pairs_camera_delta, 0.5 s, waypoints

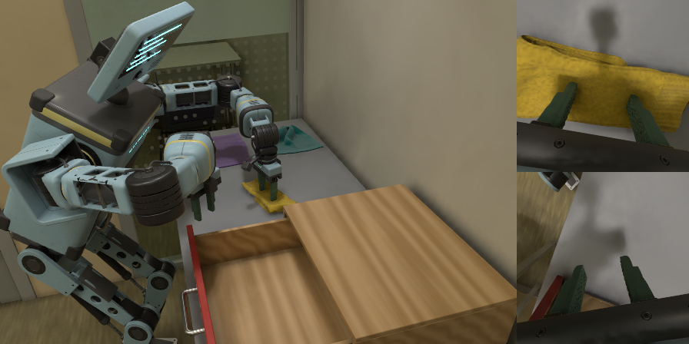R -150 110 1203, 4 86 50, 59 -42 69, 44. L 32 67 1438, 5 87 50, -48 -42 77, 64. Base. Camera 793, -5 -87 -50

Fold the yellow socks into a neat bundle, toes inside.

R: position x=+1 y=+0 z=+0 | L: position x=+1 y=+3 z=+1 rotation rx=+0.3 ry=-0.1 rz=+0.2 grip=-10 | base forward=+0 left=+0 turn_left=+0.0
